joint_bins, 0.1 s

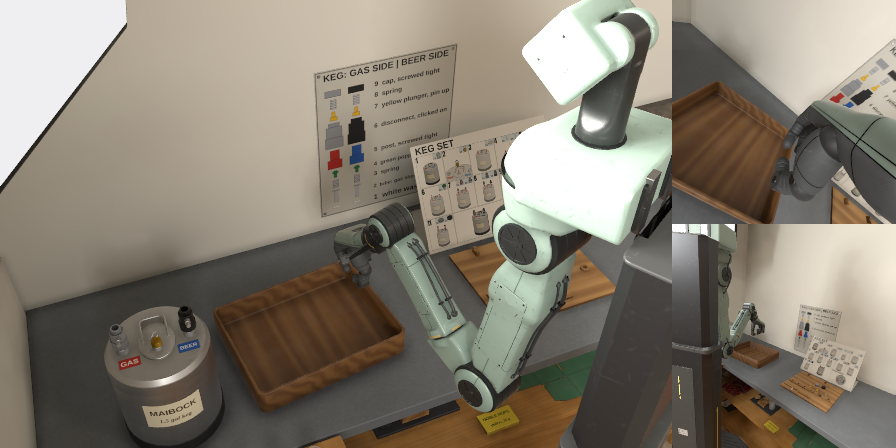R joints 9 1 135 -8 -99 10, 512 -74 997, 1 1 -100, 93 -38 0, 9, tips 22 35 128, 24 73 130, 8 53 90, -13 48 80. Torso joints 699. Base. Camera -234 819 2115, 51 -58 -64, -76 -64 -3

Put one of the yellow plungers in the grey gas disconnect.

137 124 128 125 131 133 15 128 128 129 128 129 129 128 128 129 128 128 129 128 128 128 128
